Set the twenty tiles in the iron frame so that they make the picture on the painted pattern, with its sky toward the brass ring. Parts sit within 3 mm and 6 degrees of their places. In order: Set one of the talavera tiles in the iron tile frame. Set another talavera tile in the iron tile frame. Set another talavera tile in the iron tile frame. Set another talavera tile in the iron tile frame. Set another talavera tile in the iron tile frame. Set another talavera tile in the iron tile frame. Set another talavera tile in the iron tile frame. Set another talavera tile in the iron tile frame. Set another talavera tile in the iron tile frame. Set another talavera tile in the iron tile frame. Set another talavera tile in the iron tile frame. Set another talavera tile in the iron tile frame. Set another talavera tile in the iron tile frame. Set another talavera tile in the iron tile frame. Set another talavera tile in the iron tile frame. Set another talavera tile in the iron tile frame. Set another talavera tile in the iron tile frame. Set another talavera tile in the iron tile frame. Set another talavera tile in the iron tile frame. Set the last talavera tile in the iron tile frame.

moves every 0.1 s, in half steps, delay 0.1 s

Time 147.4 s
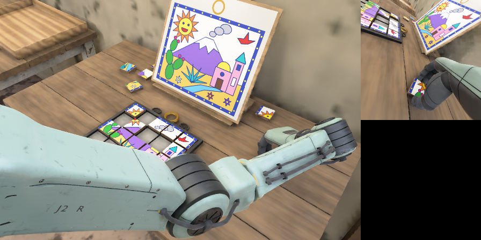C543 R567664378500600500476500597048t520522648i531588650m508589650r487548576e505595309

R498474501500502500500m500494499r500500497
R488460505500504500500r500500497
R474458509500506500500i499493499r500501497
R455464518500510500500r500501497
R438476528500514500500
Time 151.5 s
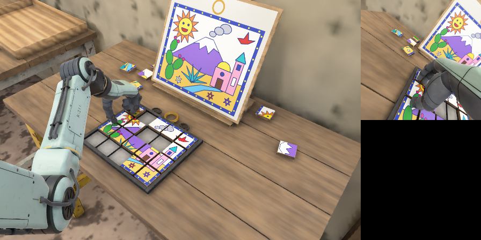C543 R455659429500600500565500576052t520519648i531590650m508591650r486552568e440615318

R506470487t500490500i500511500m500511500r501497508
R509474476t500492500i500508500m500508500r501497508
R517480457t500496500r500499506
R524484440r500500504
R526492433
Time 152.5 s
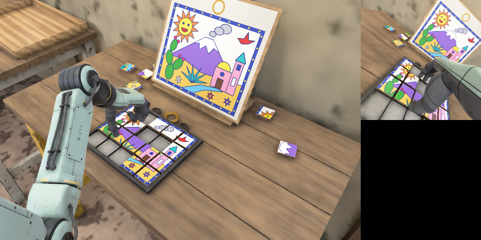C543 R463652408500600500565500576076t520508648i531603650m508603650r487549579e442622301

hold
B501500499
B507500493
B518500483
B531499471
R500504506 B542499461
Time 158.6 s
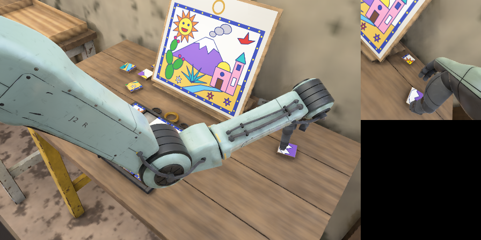C543 R582655398500600500544499590076t520509648i531603650m508603650r487549580e493607339

R509516485
R508514498
R506512502
hold
hold
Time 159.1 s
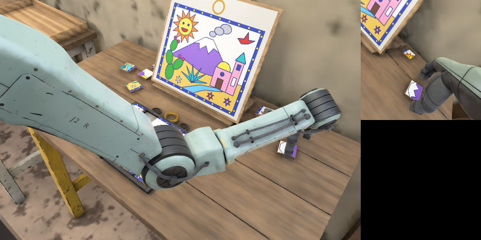C543 R584658395500600500543500590076t520509648i531603650m508603650r487549580e494607337

hold
hold
R500516502500498500500t500503500i500499500m500498500
R498530504t500507500i500495500m500495500
R498530502t500510500i500492500m500492500
R498524500t500511500i500490500m500490500
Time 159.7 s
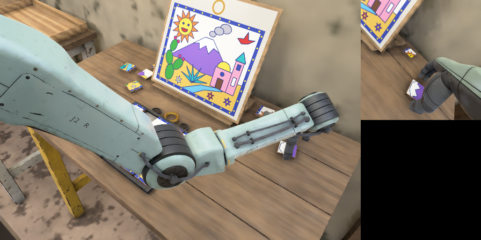C543 R584662395500600500542500591071t520512648i531602650m508601650r487549580e495606338

R498514500t500511500i500490500m500489500
Rt500510500i500489500m500489500
Rt500499500i500499500m500499500
Rt500504499i499500499m500498499r500500498
Rt501510498i499498499m500497498r500500496
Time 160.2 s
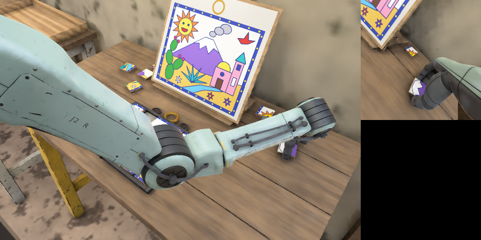C543 R584664396500600500542500591049t520522649i531590650m508590650r487549580e494607337

Rt501511498m500496498
R500502500t501512499i500494500m500493499r500500496
R500490500r500500497
R498474498m500492499r500500497
R495460490500506500500t500512498r500501497
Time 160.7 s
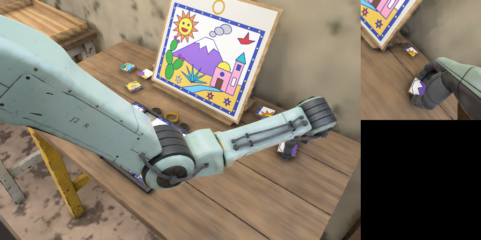C543 R584663395500600500542500591047t520523649i531590650m508590650r487549574e494607337

R493456476500514500500
R488458461500524500500r500501497
R481462447500534502500
R476478431500546502500r500501497
R471494420500552500500
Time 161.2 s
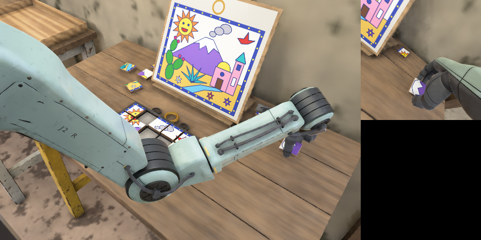C543 R581652385500600500562500579047t520523649i531590650m509590650r487550569e487612334

R471500414498554500500
R470500412498556502500
R471502414498556502500
R471502414498556500500
R471502414498556500500
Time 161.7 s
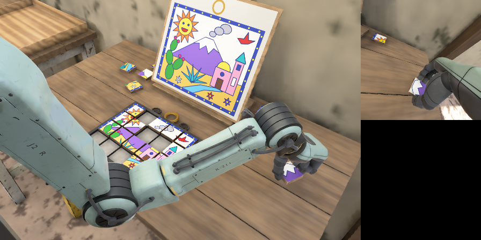C543 R572652362500600501593500537047t520523649i531590650m509590650r487551568e469621326

R471502416498554500500
R473502426498548500500
R478502439498540502500
R487500457498528502500
R492500472498518500500
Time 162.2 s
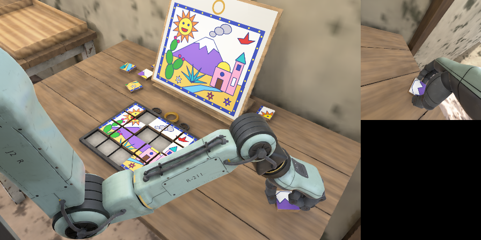C543 R565652342500600501600500493047t520523649i531590650m509590650r487551568e456624322

R495500486498510500500
hold
hold
hold
B500500501
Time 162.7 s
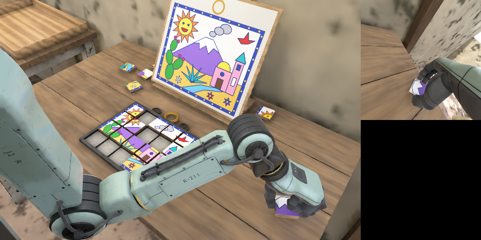C543 R565652339500600501599500487047t520523649i531590650m509590650r487551568e455624321

B500500507
R500500500 B500500516
B500500524
R500500502 B500500531
B500500538
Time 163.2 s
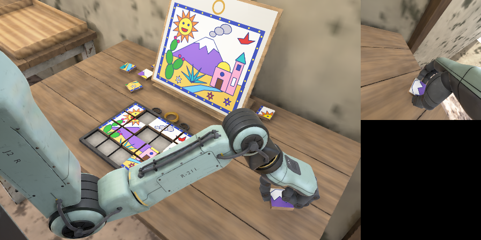C543 R562652346500600500600500493047t520523649i531590650m509590650r487551568e454624322

B500500545
B500500551
R498500502 B500500556
B500500559
B500500562
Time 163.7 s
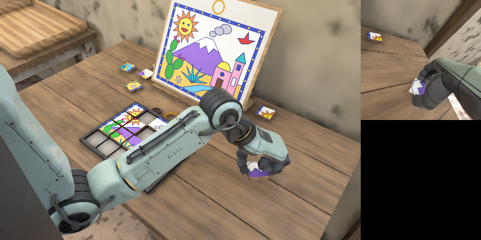C543 R551652369500600500599500512047t520523649i531590650m509590650r487551568e449624324

B500500564
B500500566
B500500566
B500500565
B500500563
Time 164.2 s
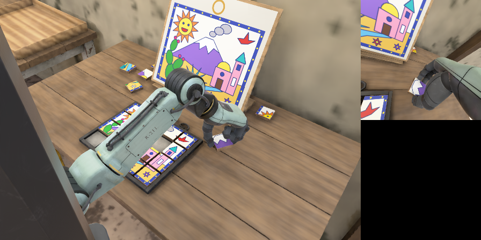C543 R530652394500600500593500536047t520523649i531590650m509590650r487551568e442624326

B500500560
B500500556
B500500551
B500500545
B500500539
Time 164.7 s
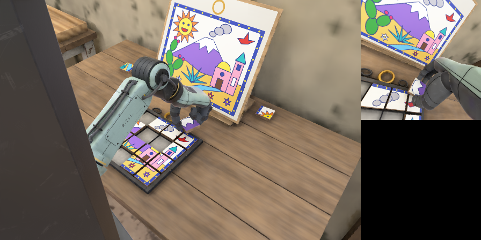C543 R507652412500600500583500555047t520523649i531590650m509590650r487551568e436624326

R501498498 B500500532
B500500525
B500500517
R501500499 B500500509
B502500502
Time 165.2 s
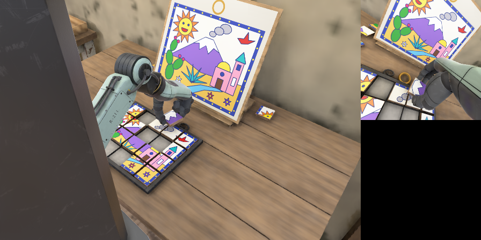C543 R495652418500600500578500563047t520523649i531590650m509590650r487551568e433624326

B509500498
B519500495
B528500492
B537500490
B544499489
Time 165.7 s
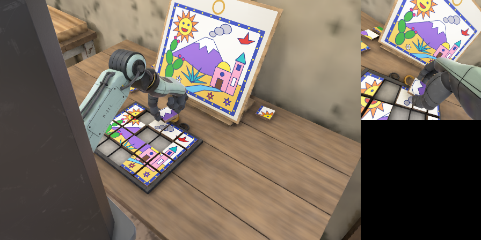C543 R490652423500600500578500562047t520523649i531590650m509590650r487551568e428624331

B550499488
B555499488
B558499487
B559499486
B559499487
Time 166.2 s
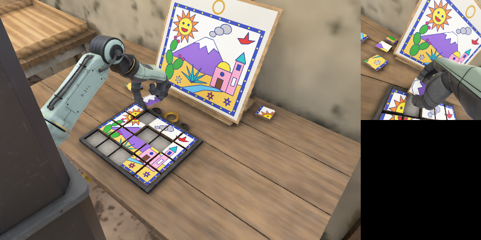C543 R475652441500600500581500558047t520523649i531590650m509590650r487551568e409624351

B557499487
B553499488
B548500490
B541500491
B533500491
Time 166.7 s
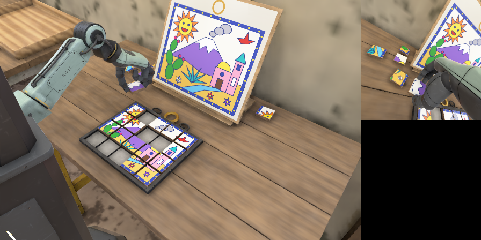C543 R461652460500600500584500554047t520523649i531590650m509590650r487551568e390624374

B524500493
B515500497
hold
hold
hold
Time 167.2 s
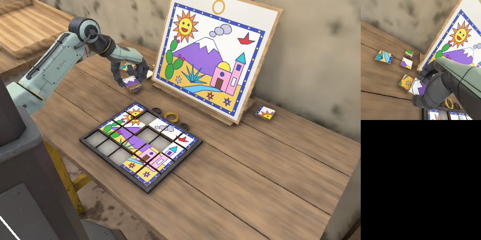C543 R457652466500600500585500553047t520523649i531590650m509590650r487551568e383624383

hold
hold
R500500500500502500500
R504500488500508500500
R509500474498516499500
